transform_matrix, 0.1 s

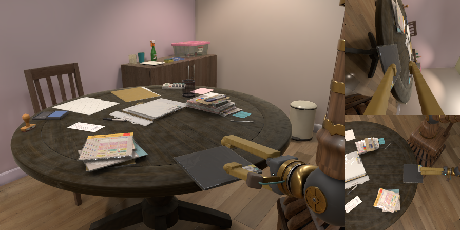R 511 228 784, 50 -83 -25, 13 -22 97, 50. Camera 527 894 1131, 20 -92 -33, -98 -20 -3
matrix: 0.858 0.128 0.498 0.511 0.514 -0.217 -0.830 0.228 0.002 0.968 -0.252 0.784; gripper: 0.050

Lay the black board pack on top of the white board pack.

matrix: 0.865 0.100 0.492 0.489 0.502 -0.173 -0.847 0.267 0.001 0.980 -0.200 0.780
